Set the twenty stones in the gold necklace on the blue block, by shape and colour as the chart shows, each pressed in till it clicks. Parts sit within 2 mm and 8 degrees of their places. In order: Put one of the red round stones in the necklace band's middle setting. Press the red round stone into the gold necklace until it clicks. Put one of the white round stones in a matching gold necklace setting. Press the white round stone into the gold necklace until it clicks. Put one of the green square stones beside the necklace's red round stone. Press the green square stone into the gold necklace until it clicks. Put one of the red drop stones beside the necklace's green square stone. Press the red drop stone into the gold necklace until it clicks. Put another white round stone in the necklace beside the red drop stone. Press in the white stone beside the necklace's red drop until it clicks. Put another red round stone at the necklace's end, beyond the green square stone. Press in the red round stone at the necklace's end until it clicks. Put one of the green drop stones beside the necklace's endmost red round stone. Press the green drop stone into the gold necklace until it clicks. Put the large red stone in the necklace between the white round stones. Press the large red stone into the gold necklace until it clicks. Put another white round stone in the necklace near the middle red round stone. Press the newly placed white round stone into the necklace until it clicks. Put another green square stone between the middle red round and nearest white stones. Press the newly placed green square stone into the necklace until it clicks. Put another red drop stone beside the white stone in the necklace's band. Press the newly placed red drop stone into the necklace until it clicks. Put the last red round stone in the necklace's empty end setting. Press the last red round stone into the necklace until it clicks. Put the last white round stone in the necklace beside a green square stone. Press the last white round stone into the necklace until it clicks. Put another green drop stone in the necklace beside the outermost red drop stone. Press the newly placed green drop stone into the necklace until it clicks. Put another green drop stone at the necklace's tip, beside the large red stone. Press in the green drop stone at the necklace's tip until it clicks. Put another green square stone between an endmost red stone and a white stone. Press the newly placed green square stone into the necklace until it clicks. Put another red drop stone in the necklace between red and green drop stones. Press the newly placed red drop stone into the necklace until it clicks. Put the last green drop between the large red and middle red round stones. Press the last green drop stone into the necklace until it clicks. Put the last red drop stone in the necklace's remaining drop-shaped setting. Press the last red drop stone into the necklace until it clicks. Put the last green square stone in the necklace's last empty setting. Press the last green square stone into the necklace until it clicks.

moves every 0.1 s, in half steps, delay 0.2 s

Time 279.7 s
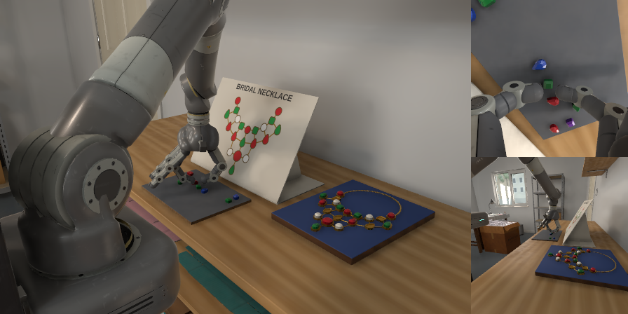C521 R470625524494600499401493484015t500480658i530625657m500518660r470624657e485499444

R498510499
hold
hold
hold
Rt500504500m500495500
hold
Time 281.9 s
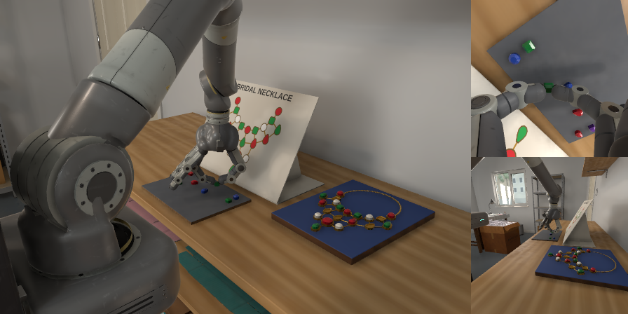C521 R486621512493600500400493496007t500483658i530615665m500513660r470618663e490492435

R601498425500512500500
R602498430500512500500
R605498432498516499500
R607500436498518499500
R609500440499520502500
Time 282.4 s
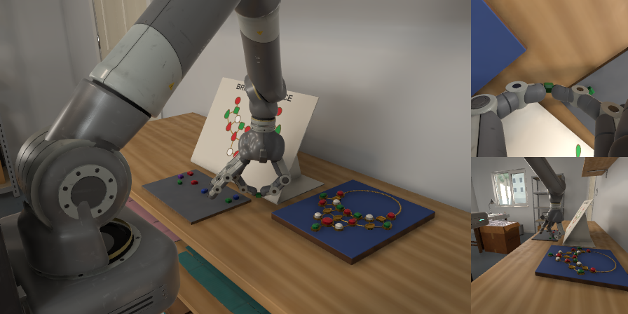C521 R514621491493600501401493508007t500483658i530615665m500513660r470618663e500487419

R612500446499522502500
R616502454498526499500
R616504462498532499500
R616504481500540497500
R612502504501552498500
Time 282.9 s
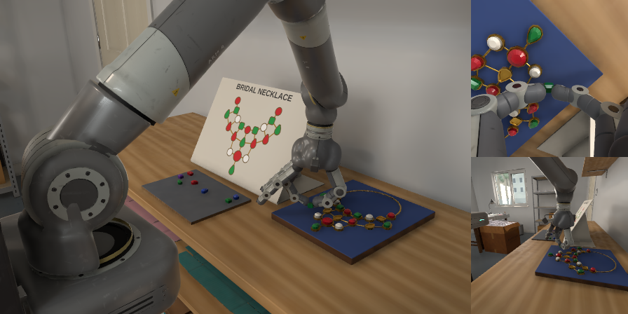C521 R545621477493600502405492530007t500483658i530615665m500513660r470618663e510489409

R584500537500558500500
R544502572498558499500
R505502583500548497500
R481500571500532497500
R475496547500518497500
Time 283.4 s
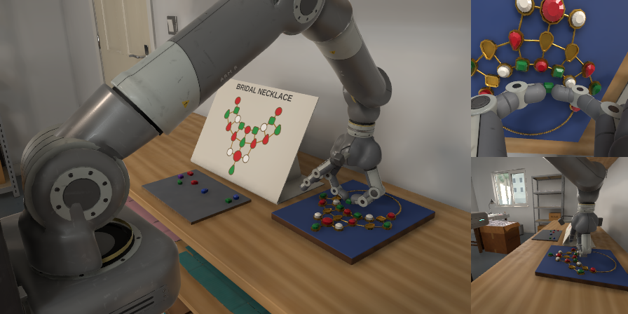C521 R567621485494600505431493572007t500483658i530615665m500513660r470618663e517501415

R480496530501508498500
R487496518501504498500
R495498509
hold
hold
